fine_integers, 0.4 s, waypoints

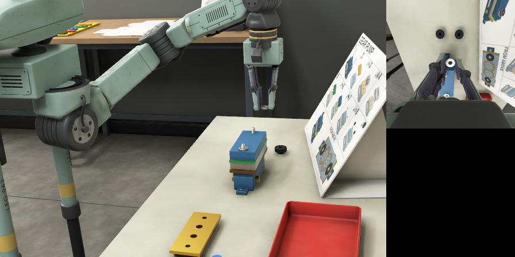R 664 174 1011, 0 -1 -100, 100 0 0, 19. Base. Camera 920 -1076 1406, -31 89 -34, 95 31 -7
66415,17417,101111,22134,22193,-150,1876,0,0,0

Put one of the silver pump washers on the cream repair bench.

68484,25978,98933,22165,22206,41,921,-10,-3,-1
